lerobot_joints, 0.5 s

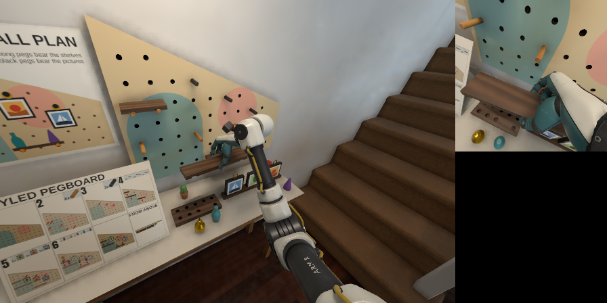R joints 50 27 101 46 -100 19, 597 -290 257, 1 36 -93, 100 5 3, 34, tips 15 14 124, 15 81 125, 6 45 63, -10 43 56, -22 42 51. Torso joints 249. Base. Head -30 27. Camera 133 -50 645, 71 -44 -55, -49 -87 6
{"j1.pos": 49.7, "j2.pos": 26.7, "j3.pos": 100.9, "j4.pos": 46.0, "j5.pos": -100.4, "j6.pos": 19.1, "grip.pos": 35, "thumb_x.pos": 15.2, "thumb_y.pos": 13.7, "thumb_z.pos": 124.4, "index_x.pos": 15.4, "index_y.pos": 80.5, "index_z.pos": 125.3, "middle_x.pos": 6.1, "middle_y.pos": 44.8, "middle_z.pos": 62.9, "ring_x.pos": -10.1, "ring_y.pos": 42.8, "ring_z.pos": 55.8, "little_x.pos": -21.8, "little_y.pos": 41.5, "little_z.pos": 50.9, "t1.pos": 248.5, "forward.pos": 0.0, "left.pos": 0.0, "turn_left.pos": 0.0, "pan.pos": -29.7, "tilt.pos": 27.1}

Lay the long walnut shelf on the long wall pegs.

{"j1.pos": 65.8, "j2.pos": 7.2, "j3.pos": 94.1, "j4.pos": 25.3, "j5.pos": -108.3, "j6.pos": 19.4, "grip.pos": 20, "thumb_x.pos": 17.2, "thumb_y.pos": 39.6, "thumb_z.pos": 119.4, "index_x.pos": 17.9, "index_y.pos": 54.7, "index_z.pos": 120.3, "middle_x.pos": 6.1, "middle_y.pos": 44.9, "middle_z.pos": 62.9, "ring_x.pos": -10.6, "ring_y.pos": 42.2, "ring_z.pos": 56.2, "little_x.pos": -21.4, "little_y.pos": 41.5, "little_z.pos": 50.9, "t1.pos": 248.5, "forward.pos": 0.1, "left.pos": -0.2, "turn_left.pos": 0.0, "pan.pos": -29.6, "tilt.pos": 27.1}
